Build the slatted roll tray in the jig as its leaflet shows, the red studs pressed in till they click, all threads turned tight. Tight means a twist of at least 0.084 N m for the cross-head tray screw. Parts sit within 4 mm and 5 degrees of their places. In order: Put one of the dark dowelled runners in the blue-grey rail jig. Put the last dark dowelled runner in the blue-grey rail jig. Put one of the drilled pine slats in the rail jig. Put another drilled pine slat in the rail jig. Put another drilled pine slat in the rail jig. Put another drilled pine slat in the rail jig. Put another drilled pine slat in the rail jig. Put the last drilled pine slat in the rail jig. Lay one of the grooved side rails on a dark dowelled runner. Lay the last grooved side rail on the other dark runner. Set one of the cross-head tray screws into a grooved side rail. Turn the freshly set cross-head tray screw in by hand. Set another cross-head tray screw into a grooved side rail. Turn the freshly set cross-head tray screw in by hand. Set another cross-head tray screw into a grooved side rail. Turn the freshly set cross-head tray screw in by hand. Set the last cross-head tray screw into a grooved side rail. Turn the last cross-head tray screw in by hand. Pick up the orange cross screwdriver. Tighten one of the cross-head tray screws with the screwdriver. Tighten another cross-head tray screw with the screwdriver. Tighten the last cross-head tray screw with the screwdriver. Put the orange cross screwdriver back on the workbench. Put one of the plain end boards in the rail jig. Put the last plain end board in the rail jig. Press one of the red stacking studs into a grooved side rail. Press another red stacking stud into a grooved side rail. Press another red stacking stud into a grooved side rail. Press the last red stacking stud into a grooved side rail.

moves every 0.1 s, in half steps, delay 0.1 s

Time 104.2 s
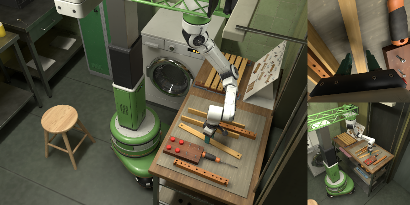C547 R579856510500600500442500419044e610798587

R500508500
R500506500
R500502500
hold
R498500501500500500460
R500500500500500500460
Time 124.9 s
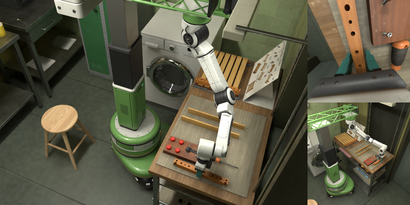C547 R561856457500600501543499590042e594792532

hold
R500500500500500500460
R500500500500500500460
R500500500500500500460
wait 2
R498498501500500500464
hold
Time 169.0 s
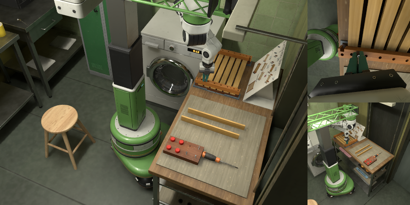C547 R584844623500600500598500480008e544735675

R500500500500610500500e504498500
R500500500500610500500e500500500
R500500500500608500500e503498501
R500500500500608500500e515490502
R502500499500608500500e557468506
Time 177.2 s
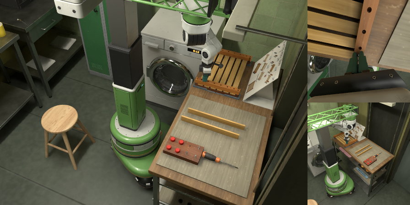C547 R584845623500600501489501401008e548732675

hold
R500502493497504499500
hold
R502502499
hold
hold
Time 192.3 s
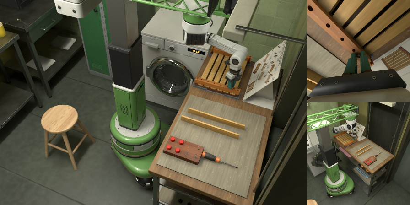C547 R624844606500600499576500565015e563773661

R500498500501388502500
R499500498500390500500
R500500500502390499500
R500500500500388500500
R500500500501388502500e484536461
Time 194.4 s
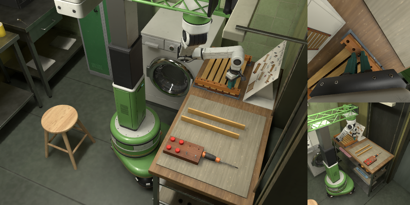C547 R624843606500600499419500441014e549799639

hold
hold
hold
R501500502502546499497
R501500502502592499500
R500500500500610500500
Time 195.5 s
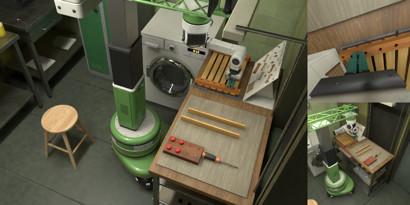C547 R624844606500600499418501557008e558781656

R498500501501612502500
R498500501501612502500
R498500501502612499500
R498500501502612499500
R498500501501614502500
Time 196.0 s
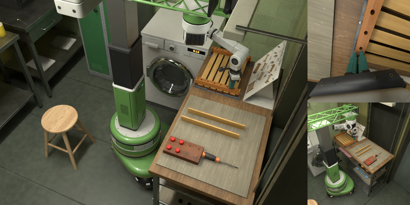C547 R625844606501600499506501600008e570764665

R498500501501614502500
R498500504502612499500
R498500504502612499500
R499500503503612501500e556440497
R499500503503612501500
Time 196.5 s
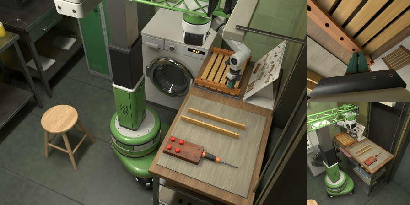C547 R624844605500600499588500547008e582749667

R499500503502612499500
R499500503500612500500
R499500503500612500500e526468494
R499500503502612499500e518482494
R499500503502612499500e510492497
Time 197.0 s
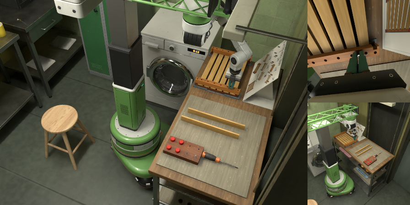C547 R624844606500600499586500449008e594736665

R501500502502614499500e502500499
R501500502500612500500e493504504
R501500502500612500500e497502502
R501500502499612498500e498498501
R501500502499604498507e502496499
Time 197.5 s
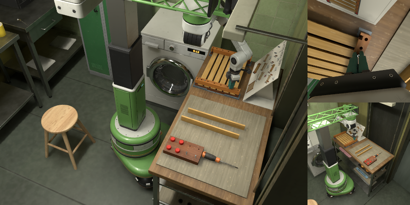C547 R624844606499600500501500400008e594736665

R501500502502566499500
R501498502502526499500e500500500
hold
hold
hold
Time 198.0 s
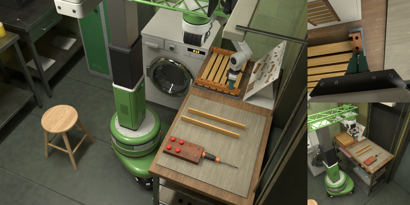C547 R624844606500600500461500408008e595735665

hold
R499500498
hold
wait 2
R500500500500454500500
R500500500500410500500
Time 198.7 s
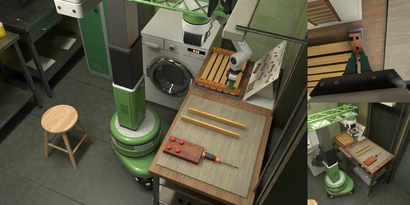C547 R624844606500600500465500406015e595735665

R500500500500390500500
R500500500500388500500
R500500500500388500500
R500500500500388500500
R500500500500388500500
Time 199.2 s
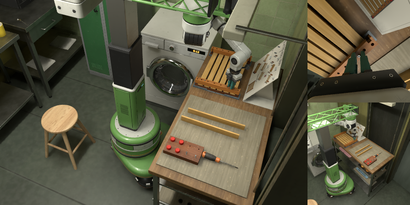C547 R624844606500600500560500420015e583748667

R498500501500388500500
R499498498502388499500e452564489
R499500498502388499500
R500500500500388500500
R500500500500390500500
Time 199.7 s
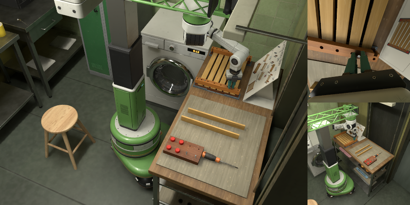C547 R624844606500600500600500510015e570764665

R499500498501390502500
R500500500501388502500
R500500500500388500500
R500500500500388500500e457568451
R500500500500388500500
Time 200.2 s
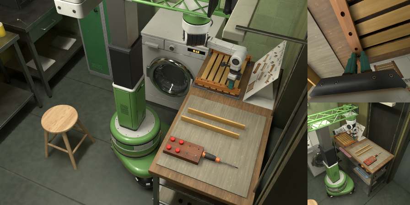C547 R624844606500600499544501590015e559780657

R500500500500388500500
R500500500503390501500
R499498498501390502500e482542455
R499498498500388500500e492518479
R498500501500388500500e498504497
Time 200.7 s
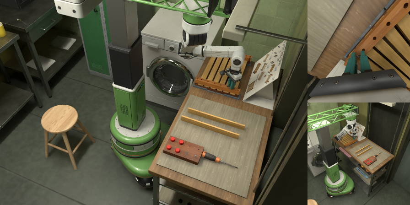C547 R624844606500600499446500584015e551795643

R500500500500388500500e500500500
R500500500500388500500e501500497
R500500500500388500500e501500497
R500500500500388500500e501502497
R500500500500388500500e501502497
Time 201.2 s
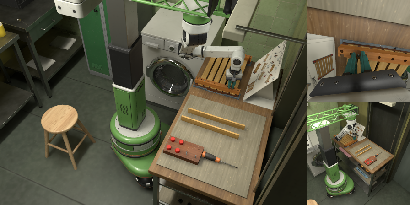C547 R624844606500600500400500498015e550796642

R499500498500396500500e495516480
R499500498500434500500
R500498500500474500500
hold
R500500500500502500492
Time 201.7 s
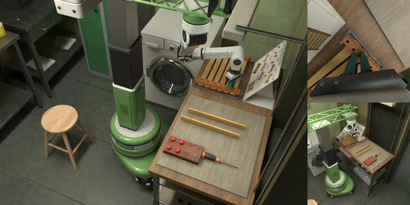C547 R624844606500600500419500441015e549799639

R500500500500502500500
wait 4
R500500500500500500497
hold
hold
R500500500500546500500
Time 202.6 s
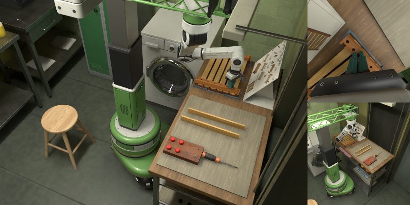C547 R624844606500600500419500442008e549799639

R500500500500590500500
R500500500500610500500
R500500500500612500500
R500500500500612500500e538430561
R500500500500612500500
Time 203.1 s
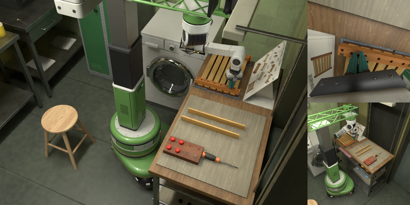C547 R624844606500600500400500510008e555788651

R498500501500612500500
R498500501500612500500
R498500501502612499500
R497500499502612499500
R498500501500612500500
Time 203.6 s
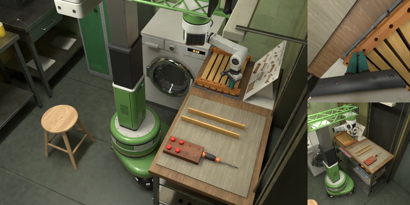C547 R625844606500600499457501590008e565771662

R498500501501612502500
R498500501503612501500e553436515
R498500501502612499500
R497500502500612500500
R497500502501612502500
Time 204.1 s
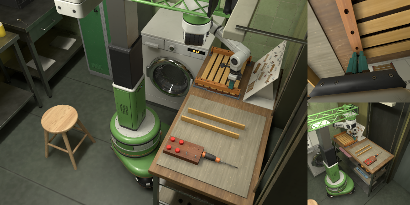C547 R625844606500600499555500584008e578754667

R498500504503612501500
R499500503502612499500
R499500503502612499500e552442490
R499500503502612499500
R499500503502610499500e528468493
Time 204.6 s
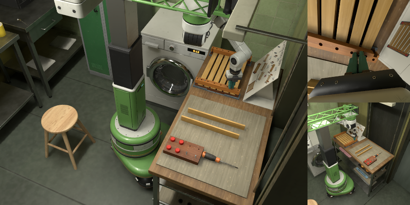C547 R624844605500600499600500497008e591740666

R499500503502610499500e504494500
R499500503502612499500e502500499
R501500502502612499500e502500499
R501500502500612500500e500500500
R501500502500612500500e500500500
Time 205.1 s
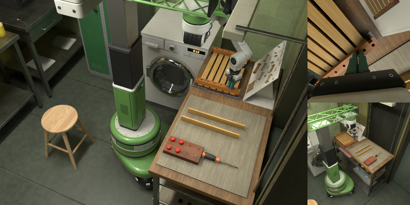C547 R624844606500600500550500413008e595736665

R501500502501612497500e500498500
R501500502501606497507e490508503
R501500502500568500500
Re496508500
hold
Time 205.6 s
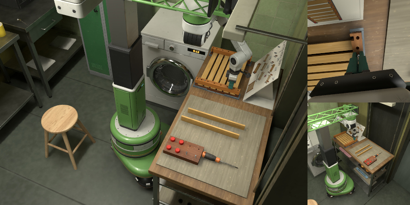C547 R624844606500600500463500407008e594736665

hold
R499498498
hold
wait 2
R500500500500456500500
R500500500500410500500
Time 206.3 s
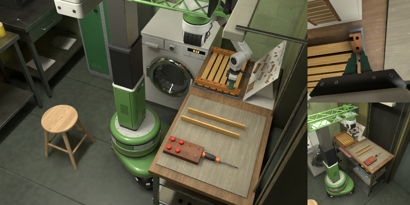C547 R624844606500600500462500407015e593737665

R500500500500390500500
R499500498500388500500
R500500500500388500500
R500500500500388500500e449558500
R500500500502388499500
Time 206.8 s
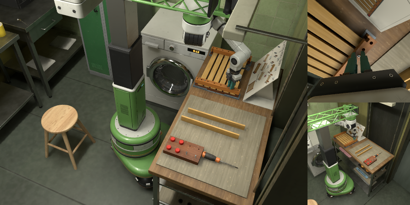C547 R624844606500600499551500414015e582749667

R500500500502388499500
R500500500501388502500
R500500500501388502500e452566482
R500500500500388500500
R500500500502388499500
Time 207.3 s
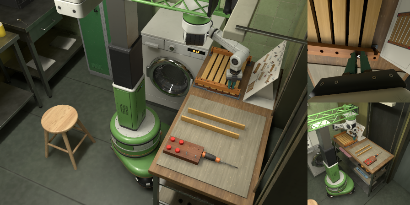C547 R624844606499600500600501499015e570765665

R500500500500390500500
R499500498500390500500
R498498501500388500500
R500498500500388500500
R500500500501388502500e464568443
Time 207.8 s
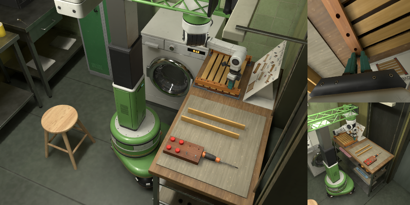C547 R624844606500600499553500585015e558782656

R499500498501388502500
R500500500501388502500
R500500500500390500500e486532464
R500500500502390499500e497508490
R500500500503388501500e500500500
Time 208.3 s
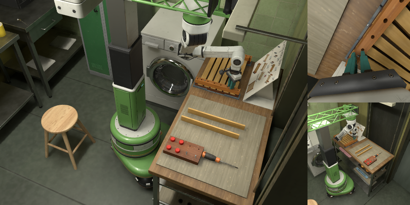C547 R624844606500600499455501589015e550797642

R499500498500388500500e501502497
R500500500500388500500e499502498
R500498500500388500500e499502498
R500498500500388500500e502494508
R500500500500388500500e496506493
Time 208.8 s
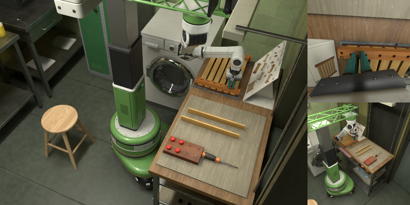C547 R624844606500600500400500508015e550797641

R500500500500396500500
R499500498500434500500
R500500500500474500500
hold
R500500500500500500492
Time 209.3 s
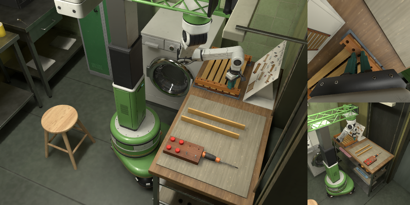C547 R624844606500600500419500441015e548801636

hold
hold
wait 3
R500498500500500500497
hold
hold
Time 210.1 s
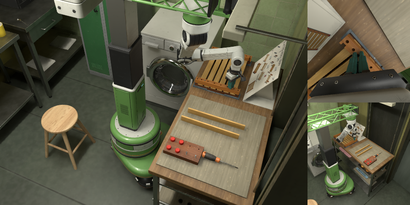C547 R624844606499600500419499441008e548801636

R500498500499546498500
R500498500499592498500e521448567
R500498500502612499500
R500498500502612499500
R500498500500612500500
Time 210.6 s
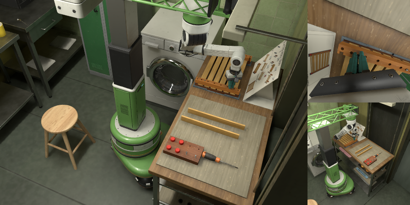C547 R624844606500600500400500500008e552793646

R500498500500612500500
R500498500500612500500
R498498501500612500500
R498498501500612500500
R498498501502612499500e548430534
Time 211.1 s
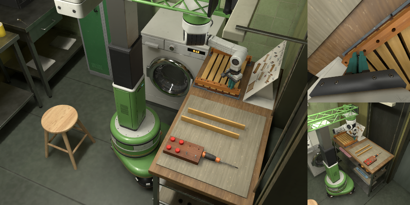C547 R625844606500600499448501585008e562776660

R498498501503612501500
R497498502501612502500
R497498502500612500500
R497498502502610499500
R498498504503610501500
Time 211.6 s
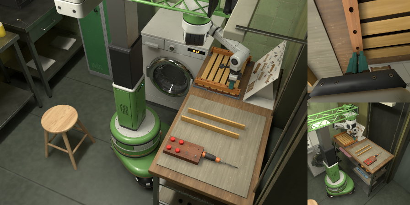C547 R625844605501600499546501589008e574759666

R498498504503612501500
R498498504503612501500
R498498504501612502500
R498498504500612500500e551438493
R499498503502612499500
